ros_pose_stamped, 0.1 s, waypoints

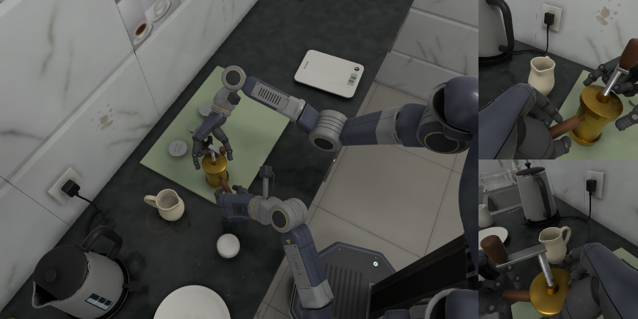R 605 -119 1017, -37 58 -72, 85 53 0, 55, tips 15 -1 124, 15 94 125, 7 44 74, -10 40 63, -21 39 59. L 543 -55 990, 34 -62 -71, -87 -49 0, 12, tips 15 -28 124, 15 -66 126, 6 -44 75, -10 -40 66, -21 -39 60. Base. Camera 379 317 1881, 16 -46 -87, -96 -27 -3
right_pose: {position: {x: 0.6049, y: -0.1187, z: 1.0172}, orientation: {x: -0.448, y: -0.812, z: -0.179, w: 0.327}}
right_gripper: {position: 0.0547}
right_thumb: {thumb_x: 0.0148, thumb_y: -0.0009, thumb_z: 0.1240}
right_index: {index_x: 0.0151, index_y: 0.0940, index_z: 0.1253}
right_middle: {middle_x: 0.0066, middle_y: 0.0437, middle_z: 0.0738}
right_ring: {ring_x: -0.0101, ring_y: 0.0401, ring_z: 0.0634}
right_little: {little_x: -0.0214, little_y: 0.0390, little_z: 0.0587}
left_pose: {position: {x: 0.5429, y: -0.0554, z: 0.9903}, orientation: {x: 0.796, y: -0.468, z: 0.330, w: 0.195}}
left_gripper: {position: 0.0117}
left_thumb: {thumb_x: 0.0147, thumb_y: -0.0280, thumb_z: 0.1241}
left_index: {index_x: 0.0149, index_y: -0.0659, index_z: 0.1257}
left_middle: {middle_x: 0.0064, middle_y: -0.0435, middle_z: 0.0746}
left_ring: {ring_x: -0.0100, ring_y: -0.0401, ring_z: 0.0665}
left_little: {little_x: -0.0209, little_y: -0.0393, little_z: 0.0597}
base: {forward: 0.0000, left: 0.0000, turn_left: 0.000}

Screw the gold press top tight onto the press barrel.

right_pose: {position: {x: 0.6047, y: -0.1180, z: 1.0174}, orientation: {x: -0.395, y: -0.840, z: -0.158, w: 0.338}}
right_gripper: {position: 0.0557}
right_thumb: {thumb_x: 0.0149, thumb_y: -0.0009, thumb_z: 0.1239}
right_index: {index_x: 0.0142, index_y: 0.0946, index_z: 0.1252}
right_middle: {middle_x: 0.0066, middle_y: 0.0435, middle_z: 0.0736}
right_ring: {ring_x: -0.0101, ring_y: 0.0401, ring_z: 0.0646}
right_little: {little_x: -0.0211, little_y: 0.0389, little_z: 0.0584}
left_pose: {position: {x: 0.5429, y: -0.0552, z: 0.9910}, orientation: {x: 0.796, y: -0.468, z: 0.330, w: 0.195}}
left_gripper: {position: 0.0119}
left_thumb: {thumb_x: 0.0146, thumb_y: -0.0281, thumb_z: 0.1241}
left_index: {index_x: 0.0147, index_y: -0.0644, index_z: 0.1255}
left_middle: {middle_x: 0.0065, middle_y: -0.0435, middle_z: 0.0743}
left_ring: {ring_x: -0.0101, ring_y: -0.0398, ring_z: 0.0662}
left_little: {little_x: -0.0210, little_y: -0.0393, little_z: 0.0595}
base: {forward: -0.0003, left: 0.0003, turn_left: 0.000}
